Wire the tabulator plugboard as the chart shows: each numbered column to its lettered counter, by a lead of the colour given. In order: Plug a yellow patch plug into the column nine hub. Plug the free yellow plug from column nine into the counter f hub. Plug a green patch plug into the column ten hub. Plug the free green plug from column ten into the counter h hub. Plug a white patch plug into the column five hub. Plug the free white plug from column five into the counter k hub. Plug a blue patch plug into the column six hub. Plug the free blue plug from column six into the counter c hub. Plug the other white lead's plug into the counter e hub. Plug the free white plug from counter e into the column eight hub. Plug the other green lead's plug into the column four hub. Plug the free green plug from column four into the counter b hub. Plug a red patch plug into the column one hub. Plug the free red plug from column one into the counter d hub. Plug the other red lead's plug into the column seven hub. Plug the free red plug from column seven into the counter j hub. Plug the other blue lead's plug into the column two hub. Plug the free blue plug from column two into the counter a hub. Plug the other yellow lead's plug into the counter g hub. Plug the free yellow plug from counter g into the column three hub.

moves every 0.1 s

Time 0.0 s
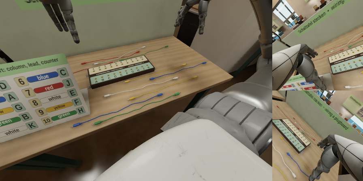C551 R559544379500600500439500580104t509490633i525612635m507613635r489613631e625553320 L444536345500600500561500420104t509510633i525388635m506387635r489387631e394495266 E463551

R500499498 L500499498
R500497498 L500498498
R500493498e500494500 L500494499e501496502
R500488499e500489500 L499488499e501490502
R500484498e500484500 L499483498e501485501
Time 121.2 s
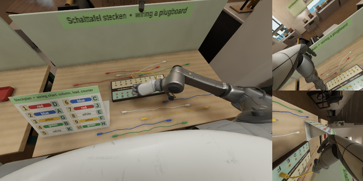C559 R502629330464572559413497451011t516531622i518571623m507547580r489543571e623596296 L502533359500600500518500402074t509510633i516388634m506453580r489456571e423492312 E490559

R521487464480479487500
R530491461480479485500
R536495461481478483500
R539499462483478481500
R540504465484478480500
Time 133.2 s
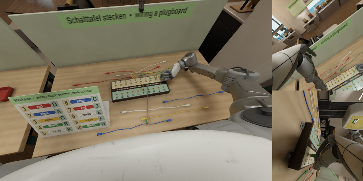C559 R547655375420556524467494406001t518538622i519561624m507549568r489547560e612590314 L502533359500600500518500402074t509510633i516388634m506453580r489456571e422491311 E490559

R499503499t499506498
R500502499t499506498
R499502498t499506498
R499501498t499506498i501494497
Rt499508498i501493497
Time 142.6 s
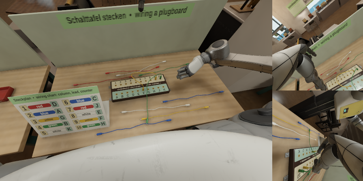C559 R567627353453582532436494423013t516530622i518571623m507547580r489544571e641554292 L502533359500600500518500402074t509510633i516388634m506453580r489456571e422491311 E490559

R481493450485519484500
R478497451484518486500
R477500454484517488500
R477502460485516490500
R477504464485515491500
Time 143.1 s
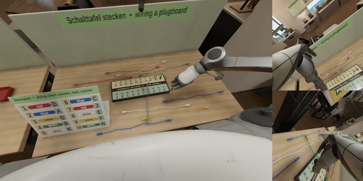C559 R557627329483597517414494450013t516530622i518571623m507547580r489544571e644542287 L502533359500600500518500402074t509510633i516388634m506453580r489456571e422491311 E490559

R477506468484514491500
R475508470483514492500
R473512472483515492500
R471516474481517493500
R467522475479518494500e482525530
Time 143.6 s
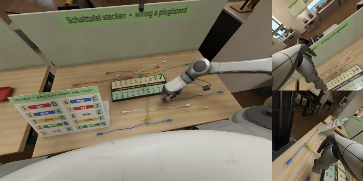C559 R544634313499599487402496478013t516530622i518571623m507547580r489544571e639548297 L502533359500600500518500402074t509510633i516388634m506453580r489456571e422491311 E490559

R463528477477519494500
R460533479476520496500
R461536480476520498500
R467537481478518500500
R474535483483514501500
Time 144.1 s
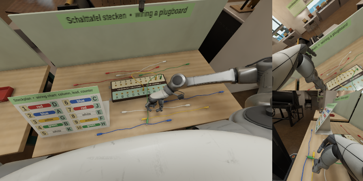C559 R525653301493585447401500513013t516530622i518571623m507547580r489544571e627569309 L502533359500600500518500402074t509510633i516388634m506453580r489456571e423491311 E490559

R482531485491508501500
R489523488
R495512493500502500500
hold
R500499499501500500500
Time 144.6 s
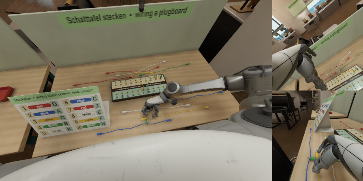C559 R521661298490582443402500518013t516530622i518571623m507547580r489544571e623580309 L502533359500600500518500402074t509510633i516388634m506453580r489456571e423491311 E490559

hold
hold
hold
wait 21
R496504495504500499500
R494510491508500498500
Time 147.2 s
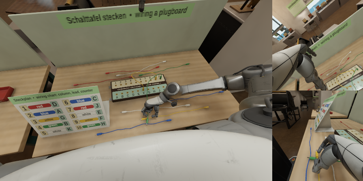C559 R520662297491584447402500518013t516530622i518571623m507547580r489544571e623579309 L502533359500600500518500402074t509510633i516388634m506453580r489456571e423491311 E490559

R493513489511500498500
R494513490511499498500
R495514493507499499500
R496514495503500500500
R498512496
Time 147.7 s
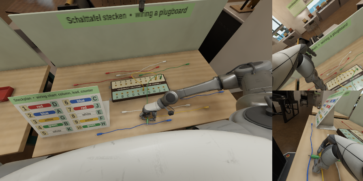C559 R518670293492590458402500517012t516530622i518571623m507547580r489544571e619580314 L502533359500600500518500402074t509510633i516388634m506453580r489456571e423491311 E490559

R500508498
hold
Ri499501501
R499502500500500499500t500503500i499498501
Rt501504500i500497501
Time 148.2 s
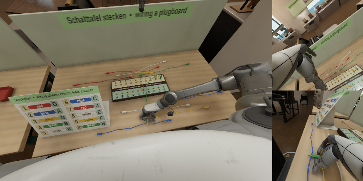C559 R517671294492590458401499517010t517532622i518568623m507547580r489544571e618582313 L502533359500600500518500402074t509510633i516388634m506453580r489456571e423491312 E490559

Rt501504500i500497501
R501502499t501504501i500496501
Rt501504500i500496500
Rt501505500i500495500
Rt501505500i500495500
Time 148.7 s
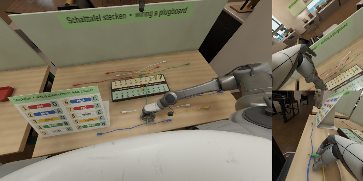C559 R518672293492590458401499517001t518538622i519564624m507547580r489544571e618582313 L502533359500600500518500402074t509510633i516388634m506453580r489456571e423491312 E490559

Rt500501500i499500500
Rt500505498i501495497m500500499r500500499
Rt501509496i502491495m500500496r500500497
Rt500505498i501494497r500500497
Rt500505499m500500497r500500497
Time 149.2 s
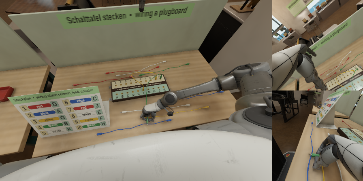C559 R518672293493590458402500517000t518539622i519563623m507547576r489544568e618582313 L502533359500600500518500402074t509510633i516388634m506453580r489456571e423491311 E490559

Rt500505499m500500497r500500497
Rt500505498m500500497r500500497
hold
Rt500505498m500500497r500501497
hold
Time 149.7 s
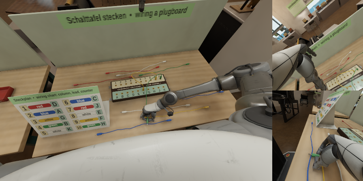C559 R518672293493590458402500517000t518539622i519563623m507547572r489544564e618582313 L502533359500600500518500402074t509510633i516388634m506453580r489456571e423491311 E490559

Rt500505498m500500497r500501497
hold
Rt500505498m500501497r500501498
hold
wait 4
Rt500505498r500501500
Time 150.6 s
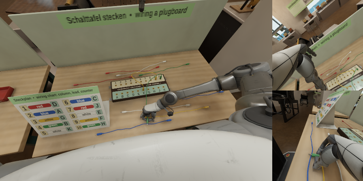C559 R518672293493590458402500517001t518538622i519563623m507548568r489546561e618582313 L502533359500600500518500402074t509510633i516388634m506453580r489456571e423491311 E490559

Rt500505498
Rt500505499
Rt500505499
Rt500505498
Rt500505498
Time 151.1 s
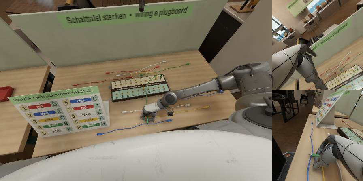C559 R518672293493590458402500517001t518538622i519563623m507548568r489547561e618582313 L502533359500600500518500402074t509510633i516388634m506453580r489456571e423491311 E490559

R499497499t500505498
R499490500t500505498
R499481502t500505498
R499472506t500505499
R498465510501499499500t500506499
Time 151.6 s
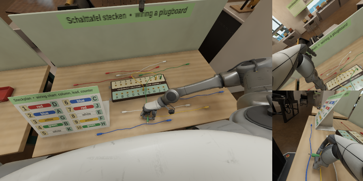C559 R518665295492590458402500517001t518538622i519563623m507548568r489547561e619576315 L502533359500600500518500402074t509510633i516388634m506453580r489456571e423491311 E490559

R497457515505498499500t499507498i501494497
R497451519509496499500t500509497i502492497
R497448523512495498500t500510496i502491496
R496447525513495498500t500511496i502490495
R497448527514495498500t500512495i501488494
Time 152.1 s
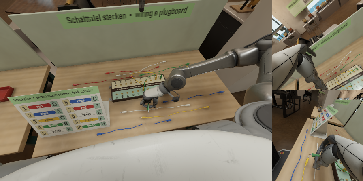C559 R517640307497596474401500511000t518539622i520562623m507548568r489547561e619552322 L502533359500600500518500402074t509510633i516388634m506453580r489456571e423491311 E490559

R498450529515494498500t500512495
R500454534517493498500t500513495i502488494
R502459538519492499500t500513496
R504468543521492500500t500513496
R507476547523491501500t500511496i502489495e507483491
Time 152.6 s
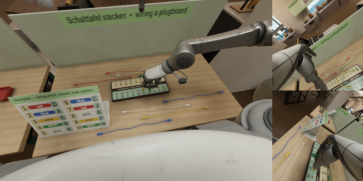C559 R518617329500600507400500498000t518539622i519562623m507548568r489547561e622535319 L502533359500600500518500402074t509510633i516388634m506453580r489456571e423491311 E490559

R510487550524491501500t500510496i502490496
R513495550525491502500t500511496i502489495
R514503545527490503500t500512495i502488494
R516509536528490505500t500512495
R516515520528490506500t500512495
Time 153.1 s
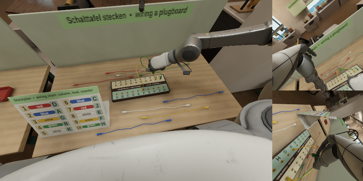C559 R525615355489586550402500480000t518540622i519562623m507548568r489547561e628535313 L502533359500600500518500402074t509510633i516388634m506453580r489456571e423491311 E490559

R516521505528490507500t500512495
R513530490526490507500t500512495
R511538482521492506500t500512496e517547476 Le501501501
R507543482512496504500t499511496i502489495e510549482
R504543488t499510497i502490496e500538494
